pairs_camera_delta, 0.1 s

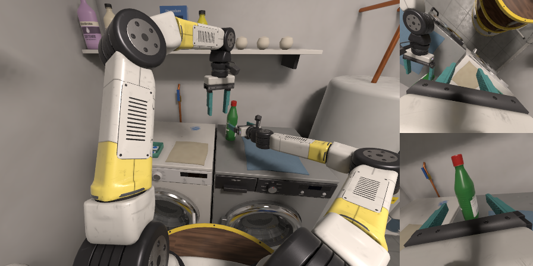R 236 -49 974, -21 -29 93, 98 -10 19, 108. L 75 -92 687, 0 88 48, -93 17 -31, 60. Camera 579, 0 -88 -48

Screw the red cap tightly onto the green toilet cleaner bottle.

R: position x=+1 y=+1 z=-4 rotation rx=+0.0 ry=-0.1 rz=+0.0 | L: position x=+0 y=+0 z=+0
